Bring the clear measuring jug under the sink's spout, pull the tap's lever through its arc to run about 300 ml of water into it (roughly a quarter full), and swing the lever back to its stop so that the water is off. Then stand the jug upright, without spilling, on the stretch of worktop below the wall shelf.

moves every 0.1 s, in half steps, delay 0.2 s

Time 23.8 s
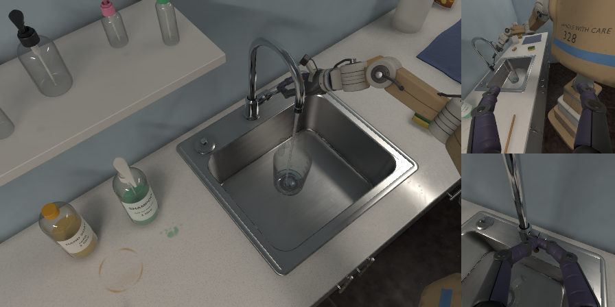C557 R530716450431558543553500585000t500493645i500503645e618674380 L511658243557542570572516432126t500575646i500426647e516629149

R531502474
R528524482
R519534493
R501536508
R487538518
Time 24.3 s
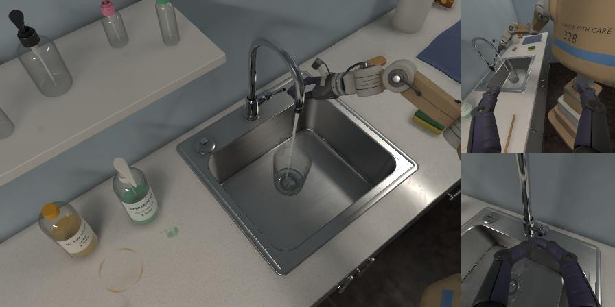C557 R537714443431559543553500585000t500493645i500503645e626677376 L511658242557542570572516432126t500575646i500426647e516629149

R485530521t500527482i500464471
R490522515t500521486i500471479
R496508507t500515491i500479487
R500500500t500508495i500488493
Rt500501498i500498498
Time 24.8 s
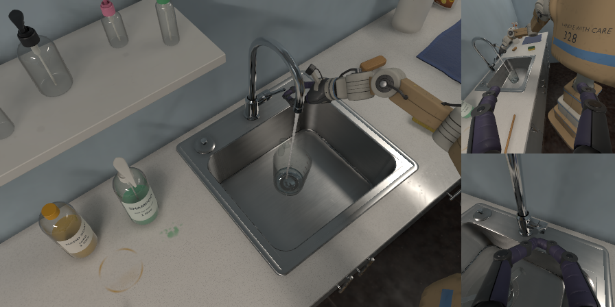C557 R535723448431559542553500585000t500493645i500503645e621678377 L511658243557542570572516432126t500575646i500426647e516629149

Rt500500499i500501500
Rt500500499
hold
hold
Rt500498501i500503502
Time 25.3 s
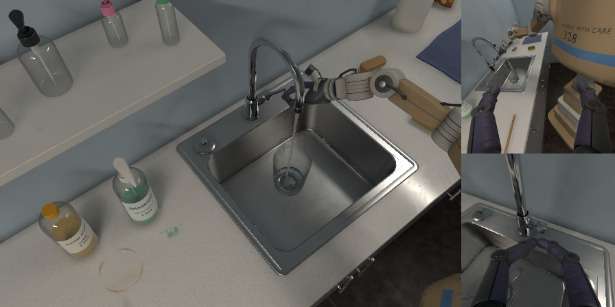C557 R534723448431559542552500585000t500491645i500505645e620678377 L511658242557542570572516432126t500575646i500426647e516629149

hold
Rt500499501i500501501
Rt500501500
Rt500502500
Rt500500499i500497498
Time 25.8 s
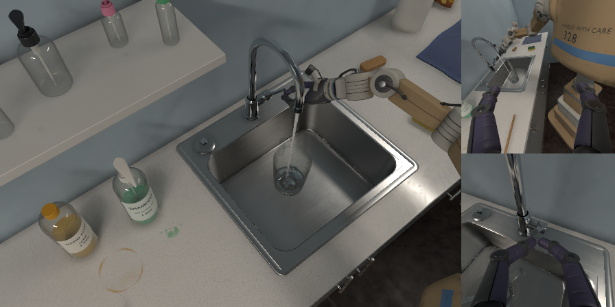C557 R534723448431559542553500585002t500489646i500507647e620678377 L511658242557542570572516432126t500575646i500426647e516629149

Rt500512494i500479488
Rt500523486i500465475
R501494498t500525484i500464472
R496488502t500518489i500472481
R489482506t500511493i500481488
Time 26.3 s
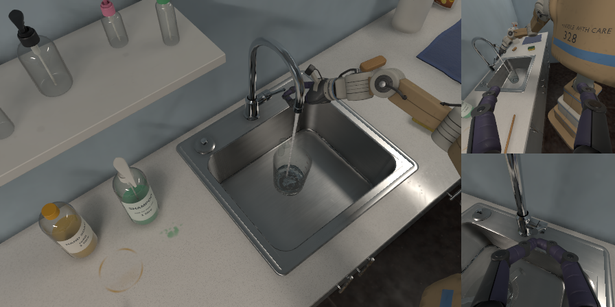C557 R534723448431559542553500585000t500492644i500503644e620678377 L511658242557542570572516432126t500575646i500426647e516629149

R485478514t500504497i500490494
R484474518t500498500i500499499
R479468524t500509495i500485491
R478470526t500521488i500470478
R482476521t500526484i500463470
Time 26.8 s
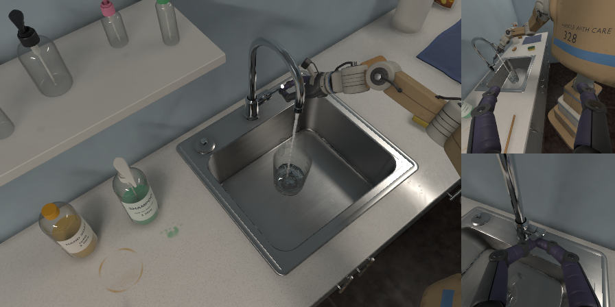C557 R531720452431559542553500585000t500490643i500503644e617675380 L511658243557542570572516432126t500575646i500426647e516629149

R487480515t500526484
R491484508i500463470
Rt500524486i500464473
Rt500521489i500468478
Rt500517492i500472483
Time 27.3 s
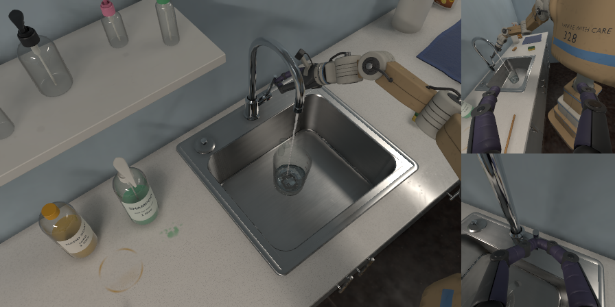C557 R528717456432560542553500585000t500493643i500503644e610671383 L511658242557542570572516432126t500575646i500426647e516629149

Rt500513494i500477487
Rt500510496i500482491
Rt500507498i500487494
R493490505t500508497i500485493
R488490511t500499500i500497499
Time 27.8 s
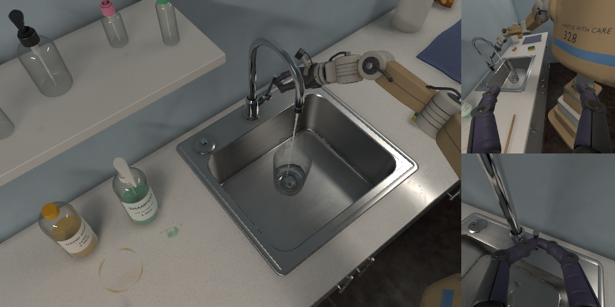C557 R528717456432559542553500585000t500492644i500504645e610671383 L511658242557542570572516432126t500575646i500426647e516629149

R485488514t500511494i500480489
R487490515t500522487i500466475
R488490514t500527483i500460468
R491490511
hold
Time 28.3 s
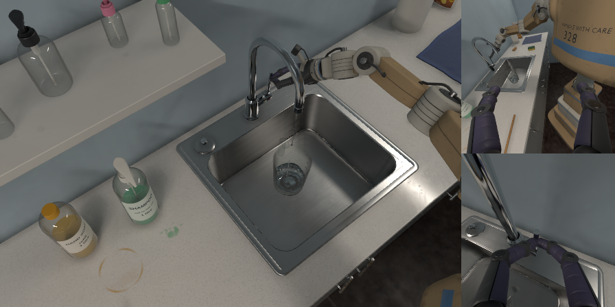C557 R526716459431559542552500585000t500492644i500504646e605668384 L511658242557542570572516432126t500575646i500426647e516629149

Ri500461468
hold
hold
R515488489t500521489i500467476
R535486472t500489506i500502502e567510492
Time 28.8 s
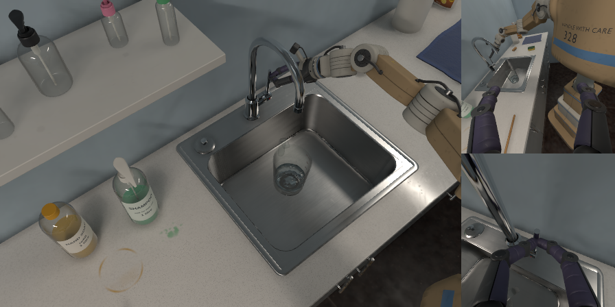C557 R525716460431560542552500585000t500492644i500504646e602667384 L511658242557542570572516432126t500575646i500426647e516629149

R556488450t500449507i500553507
R569496438500504500500t500440503i500567503
R576508431498506499500t500452496i500562497
R575522422498508499500t500474494
R569532420498510499500t500488496
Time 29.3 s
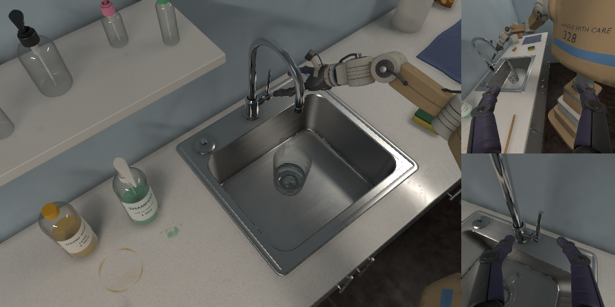C557 R536715451432559544554500584095t500441651i500553653e619672381 L511658242557542570572516432126t500575646i500426647e516628149

R563536417498512499500t500495498
R546544413498512499500e553548429
R527554410497514497500t500501500e537548429
R502560415497514497500e514550435
R485562419497514497500e495554438
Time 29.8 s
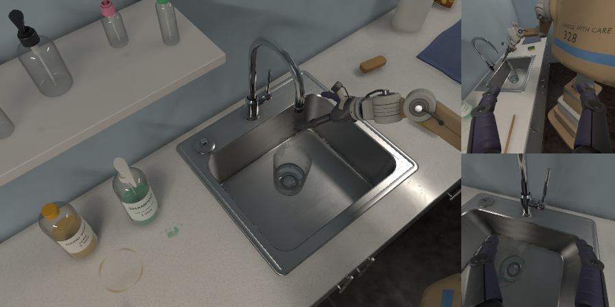C557 R552725430438561550562500578126t500424646i500574647e638685363 L511658242557542570572516432126t500575646i500426647e516628149

R479558424497512497500e487552441
R479554429498512499500e486548440
R483546437498510499500
R488540447498510499500
R489532454498508499500
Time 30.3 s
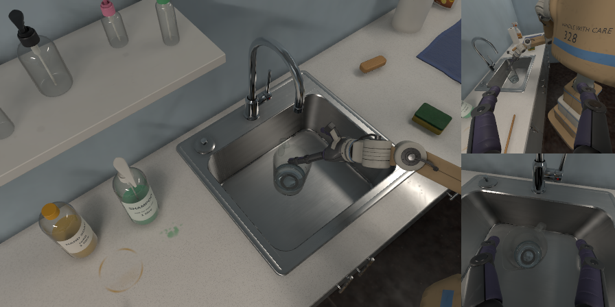C557 R548740411446563555571500570126t500425646i500574647e639698347 L511658242557542570572516432126t500575646i500426647e516628150

R492526464500506500500
R495514478500504500500
hold
hold
hold
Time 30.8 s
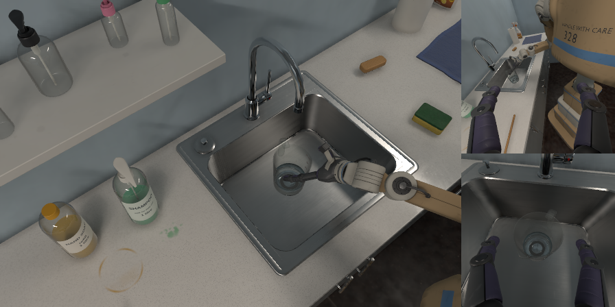C557 R546747402450564558575500566126t500425646i500574647e635705337 L511658242557542570572516432126t500575646i500426647e516628150

R496510507
R488524514
R483536520
R482542521
R483538520
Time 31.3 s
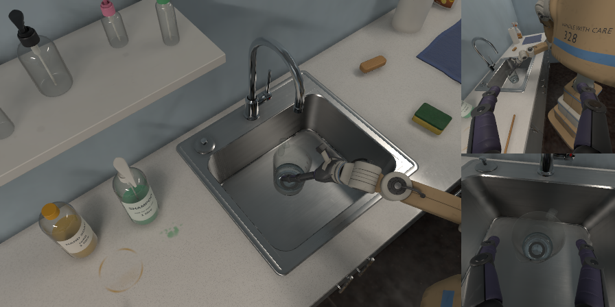C557 R544750404450564558575500566126t500425646i500574647e633706337 L511658242557542570572516432126t500575646i500426647e516629149

R486534517
R490526512
R492518509
R496508505
hold
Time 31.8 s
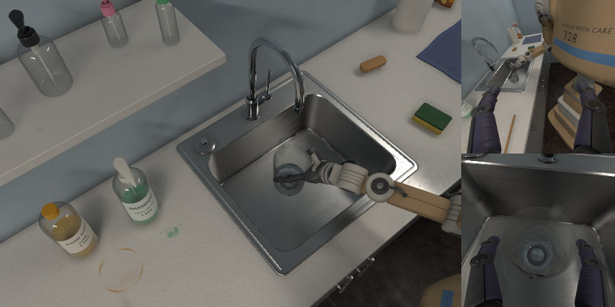C557 R540761409449564558575500566126t500425646i500574647e626708339 L511658242557542570572516432126t500575646i500426647e516629149

hold
hold
Rt500512500i500488500
hold
Rt500511499i500490499
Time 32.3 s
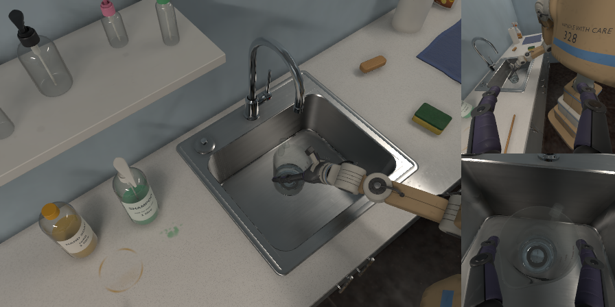C557 R539762410449564558575500566126t500425646i500574647e624708340 L511658242557542570572516432126t500575646i500426647e516629149

Rt500507499i500505499
Rt500508503i500481503
Rt500521504i500457501
Rt500533502i500438494
Rt500536501i500443495
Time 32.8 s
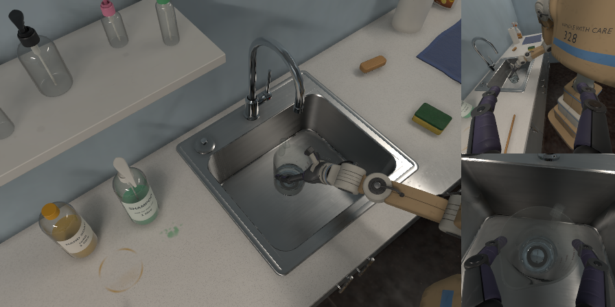C557 R539762410450564558575500566112t500439646i500567647e624708340 L511658242557542570572516432126t500575646i500426647e516629149

R501490498t500539499i500443492
R500480497e505496507
R497462495e508494509
R492446491
R486434483
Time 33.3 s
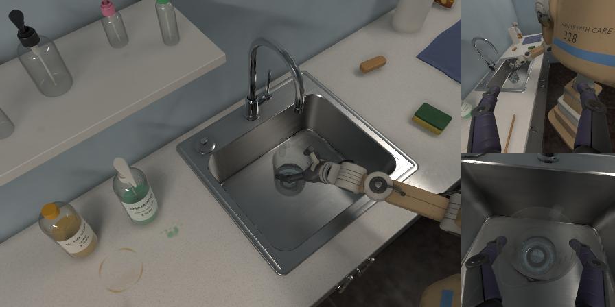C557 R539761410450565557575500566108t500438647i500562647e625708340 L511658243557542570572516432126t500575646i500426647e516629149

R474428472
R460422463
R453420457e470506511
R453416454500498500500e467504514
R458410456500494500500e463504513
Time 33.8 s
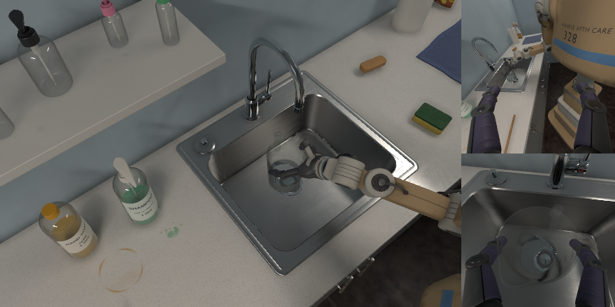C557 R533745404450564558575500566108t500438647i500563647e624708340 L511658242557542570572516432126t500575646i500426647e516629149

R464404459502490501500e449516488
R470396461502488501500e404536436
R468406454500484500500e374538407
R459426441500482500500e384518426
R445448429500480500500e427500474
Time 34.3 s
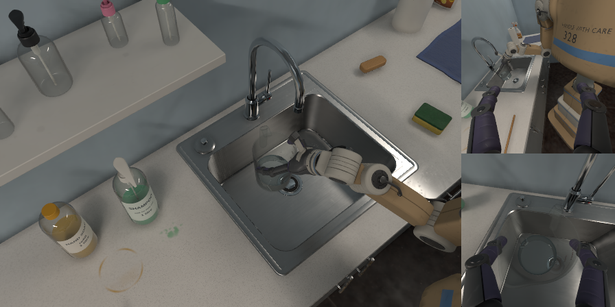C557 R522720393446564554570500571108t500438647i500563647e611712337 L511658243557542570572516432126t500575646i500426647e516629149

R438464425500480500500e461494514
R433474424499480502500e473490535
R433480424499480502500e467488532
R430482422499480502500e458486524
R426486420500478500500e453486518
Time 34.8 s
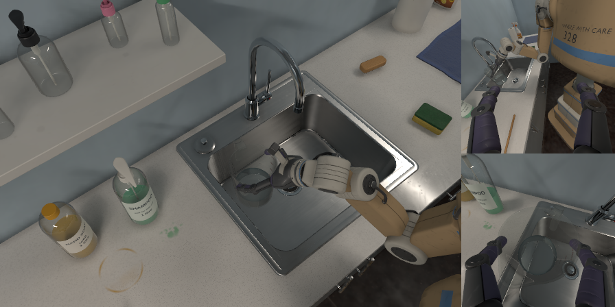C557 R506710374438564544557499582108t500438647i500562647e594713331 L511658242557542570572516432126t500575646i500426647e516629149

R425494425500476500500e453486512
R422500425499474502500e451484508
R424500426499474502500e449484504
R427500429499474502500e448482502
R433502434499476502500e450482499
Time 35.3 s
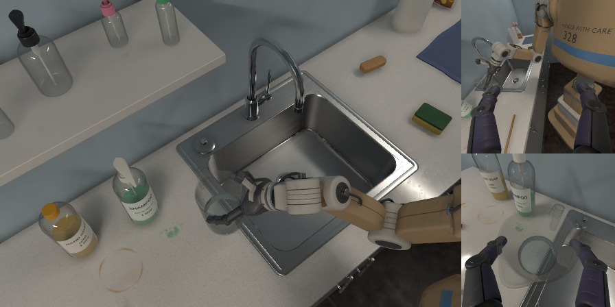C557 R488709356431565533542499591108t500438647i500562647e583709337 L511658242557542570572516432126t500575646i500426647e516629149

R436502437499478502500t500537499i500441492e452480498
R440502443499480502500
R447502449499482502500
R456510457499484502500
R466520466499488502500
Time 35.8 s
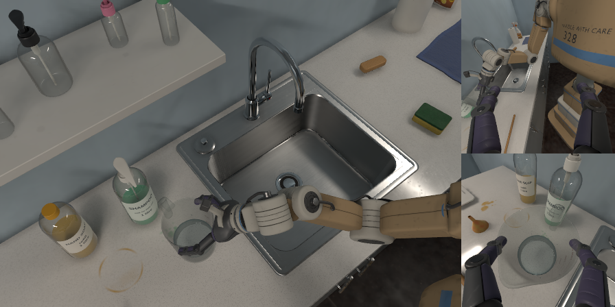C557 R468711338426565517522499597108t500438647i500562647e571705337 L511658242557542570572516432126t500575646i500426647e516629149

R479526479499492502500
R489528488
R497526495
R501520498500498500500
R503510497
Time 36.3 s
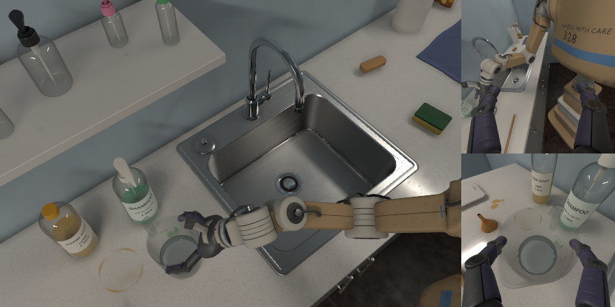C557 R461717332424564511515500599108t500438647i500562647e567702338 L511658242557542570572516432126t500575646i500426647e516629149

R503504497
hold
hold
hold
Re499508480
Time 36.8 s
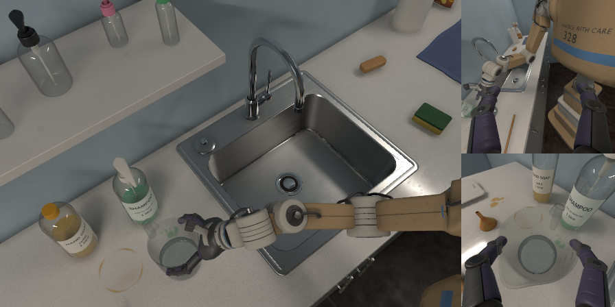C557 R461720331424564511514500599108t500438647i500563647e568702339 L511658242557542570572516432126t500575646i500426647e516629149

Re502514464
Rt500531501i500448496e503514460
Rt500513501i500478502
R506500500t500499500i500501500
R507498498t500497500i500503500
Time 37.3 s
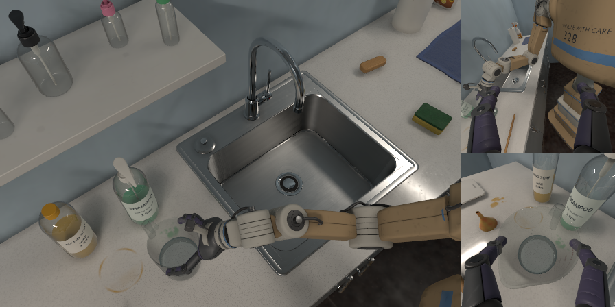C557 R461720331424564510514500599108t500438647i500563647e569704334 L511658242557542570572516432126t500575646i500426647e516629149

R508494499t500496500i500504500
R517482499t500489499i500509500
R525468498t500491500
R535454493t500494500
R543444493
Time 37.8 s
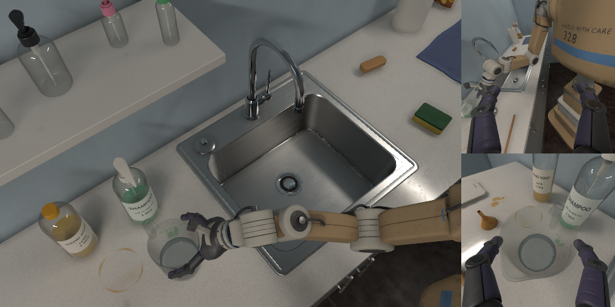C557 R463718331424564510514500599126t500428646i500572647e570705332 L511658242557542570572516432126t500575646i500426647e516629149

R552436492
R556430493
R556432493
R551438493
R544444495e487494473
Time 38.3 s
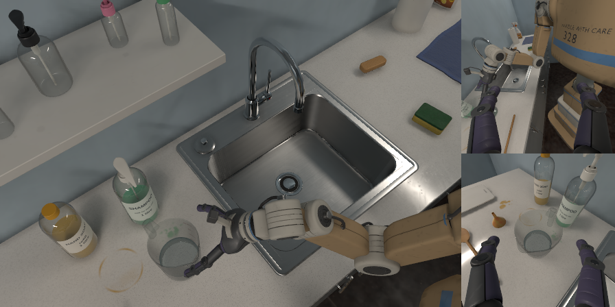C557 R475703329424564510513500599126t500425646i500575647e571708322 L511658242557542570572516432126t500575646i500426647e516629149

R536454494e486494488
R524470497e490494497
Re493496499
hold
hold
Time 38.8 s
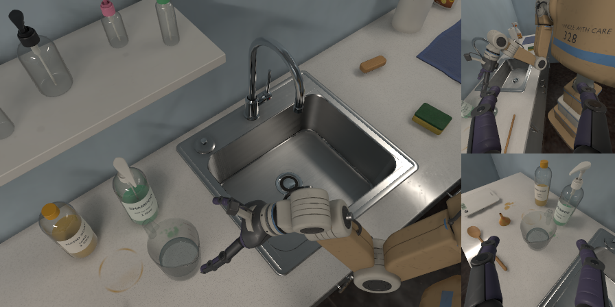C557 R483692328424564510514500599126t500425646i500575647e569707314 L511658242557542570572516432126t500575646i500426647e516629149

hold
hold
hold
R503496503
hold
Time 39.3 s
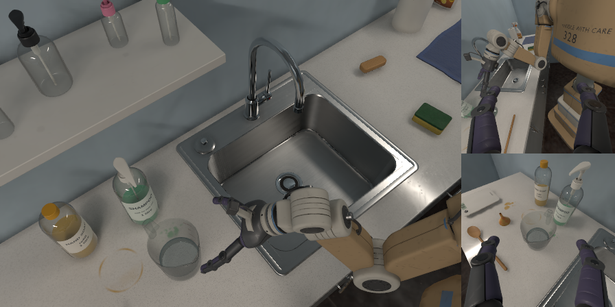C557 R483692328424565511514500599126t500425646i500575647e569707314 L511658242557542570572516432126t500575646i500426647e516629149

hold
hold
hold
hold
hold
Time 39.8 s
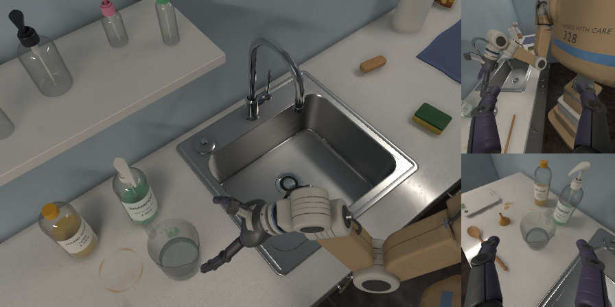C557 R483692328424565511514500599126t500425646i500575647e569707314 L511658242557542570572516432126t500575646i500426647e516629149

hold
hold
hold
hold
hold
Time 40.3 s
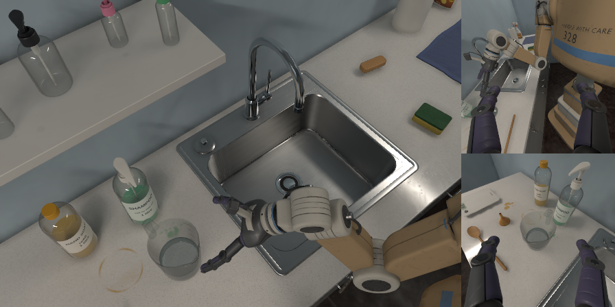C557 R483692328424565511514500599126t500425646i500575647e569707314 L511658242557542570572516432126t500575646i500426647e516629149

hold
hold
hold
hold
hold
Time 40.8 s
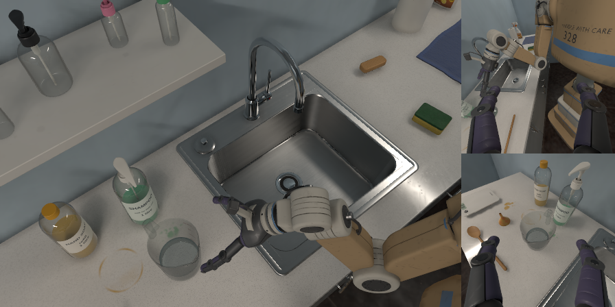C557 R483692328424565511514500599126t500425646i500575647e569707314 L511658242557542570572516432126t500575646i500426647e516629149

done
